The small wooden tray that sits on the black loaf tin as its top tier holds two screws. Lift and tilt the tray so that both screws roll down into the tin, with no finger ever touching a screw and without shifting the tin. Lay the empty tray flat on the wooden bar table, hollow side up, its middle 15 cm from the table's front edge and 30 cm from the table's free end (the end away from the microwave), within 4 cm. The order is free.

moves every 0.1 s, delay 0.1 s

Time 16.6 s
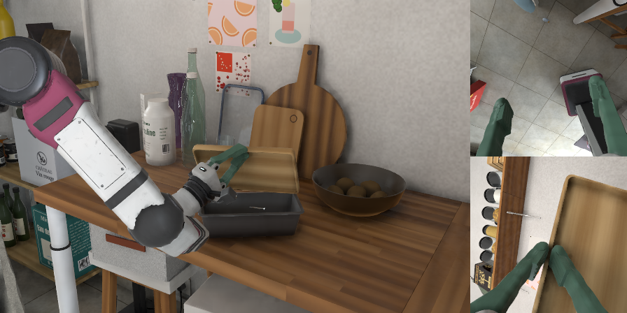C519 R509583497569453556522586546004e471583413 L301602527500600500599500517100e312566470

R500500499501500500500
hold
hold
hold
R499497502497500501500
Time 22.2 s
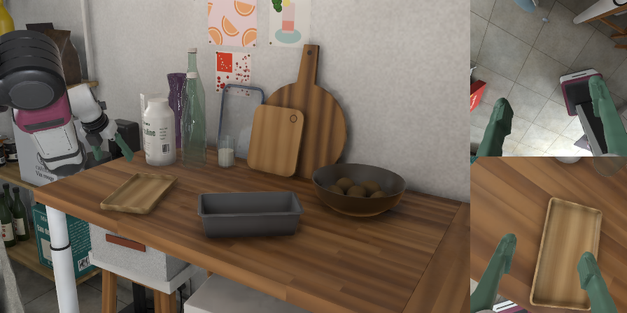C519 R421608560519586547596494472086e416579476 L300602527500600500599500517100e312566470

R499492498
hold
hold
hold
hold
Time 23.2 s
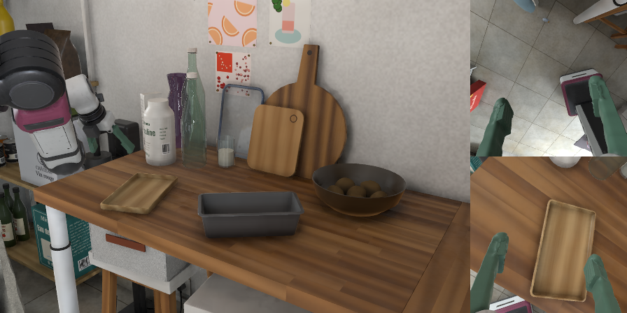C519 R420604559520586547596493472099e415578477 L300602527500600500599500517100e312566470

done
